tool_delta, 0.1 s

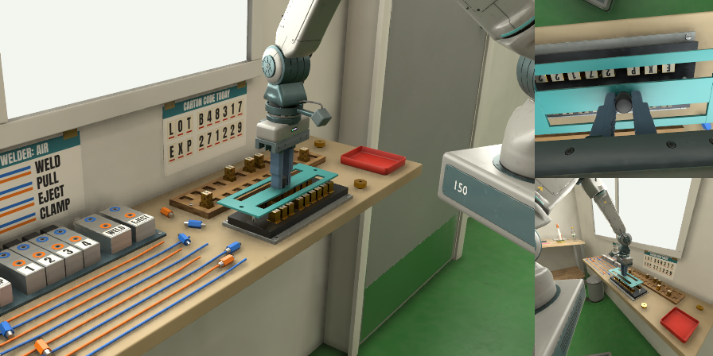R 41 492 1218, 0 100 0, -59 0 -81, 18. Base. Camera 1329, 1 37 93, 100 -3 0

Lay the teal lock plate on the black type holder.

R503467505500500500482 B500500500
